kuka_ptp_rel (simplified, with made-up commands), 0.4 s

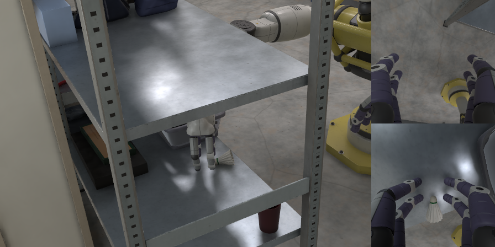R joints 121 4 -101 39 -77 88 -18, 1038 -116 332, -2 2 -100, -61 -79 0, 66, tips 29 -46 235, 29 45 235, -29 45 235, -29 -45 235. L joints 156 55 -110 90 -67 104 -50, 772 526 630, 0 0 -100, 10 -99 0, 202, tips 29 117 235, 29 -117 235, -29 -117 235, -29 117 235. Torso joints 29. Camera 1919 1218 1445, -45 -74 -51, -83 56 -9

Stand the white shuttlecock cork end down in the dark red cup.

R: PTP_REL {A1 0.47, A2 0.76, A3 1.30, A4 2.12, A5 1.61, A6 1.34, A7 1.46}
R: GRIP(84.7)
R: SET_thumb({thumb_x 0.0, thumb_y -2.1, thumb_z -1.0})
